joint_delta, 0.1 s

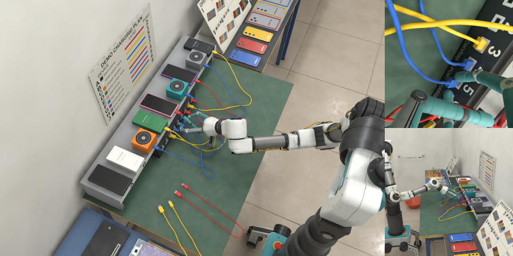R joints 8 24 -32 103 -15 -54 49, 666 -221 35, 82 -6 -56, 56 -2 83, 46, tips 0 54 154, 16 8 200, -15 8 200. Torso joints 433. Base. Camera 223 572 1385, 25 -49 -83, -90 -44 -1

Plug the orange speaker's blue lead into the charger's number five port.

R493523499517533513485499t500500500i499499500m499501499 B500500500
